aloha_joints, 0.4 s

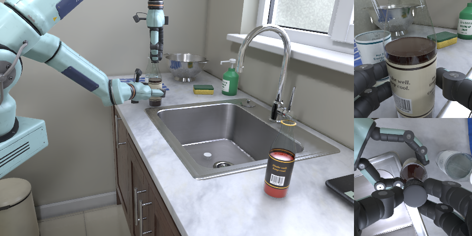R joints 16 40 15 64 -58 91 -38, 693 -392 1111, 1 0 -100, 97 23 1, 19, tips 0 -22 176, 15 22 177, -15 18 177. L joints -73 98 -39 63 92 -38 71, 690 -389 968, 95 -22 -23, -22 -98 1, 49, tips 0 36 176, 15 -35 178, -15 -35 178. Torso joints 589. Camera -421 -767 1335, 90 22 -39, 25 -97 3
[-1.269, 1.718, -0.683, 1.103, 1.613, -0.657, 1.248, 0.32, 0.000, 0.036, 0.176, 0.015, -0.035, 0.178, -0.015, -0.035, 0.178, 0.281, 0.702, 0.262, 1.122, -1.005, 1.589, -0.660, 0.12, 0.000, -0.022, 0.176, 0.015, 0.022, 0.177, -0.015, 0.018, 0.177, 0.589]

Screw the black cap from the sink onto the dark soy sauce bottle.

[-1.267, 1.718, -0.682, 1.100, 1.617, -0.657, 1.241, 0.22, 0.000, 0.024, 0.174, 0.015, -0.026, 0.176, -0.015, -0.027, 0.176, 0.218, 0.706, 0.148, 1.120, -0.923, 1.559, 0.032, 0.03, 0.000, 0.004, 0.164, 0.015, -0.001, 0.169, -0.015, -0.002, 0.170, 0.589]
